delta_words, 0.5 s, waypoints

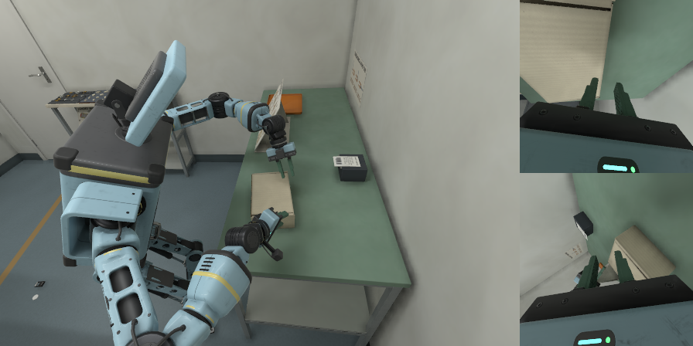R 19 644 521, 53 49 69, -47 85 -23, 30. L 59 658 765, 22 88 -43, 96 -27 -6, 30. Base. Camera 802, -5 64 76, 100 8 0

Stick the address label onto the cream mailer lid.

R right 0 L right 74 down 3 away 61 tipnear 3 cw 2 tipright 12 B500500499
